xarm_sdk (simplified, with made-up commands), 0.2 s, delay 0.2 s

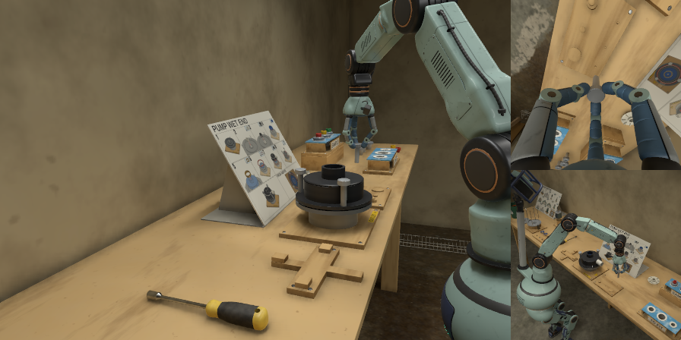R 311 -439 162, 1 -1 -100, 100 -7 1, 23, tips 0 -19 146, 17 9 146, -18 10 146. Base. Camera 86 792 372, 42 -88 -23, -91 -42 -4
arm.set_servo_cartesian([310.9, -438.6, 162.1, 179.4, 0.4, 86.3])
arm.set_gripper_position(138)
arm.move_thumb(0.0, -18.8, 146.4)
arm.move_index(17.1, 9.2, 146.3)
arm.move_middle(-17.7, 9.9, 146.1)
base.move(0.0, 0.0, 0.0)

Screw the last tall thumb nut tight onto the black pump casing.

arm.set_servo_cartesian([301.2, -383.8, 206.9, 179.6, 0.3, 126.0])
arm.set_gripper_position(48)
arm.move_thumb(0.0, -11.8, 143.5)
arm.move_index(7.1, 5.2, 142.3)
arm.move_middle(-8.0, 4.2, 141.4)
base.move(0.0, 0.1, 0.0)
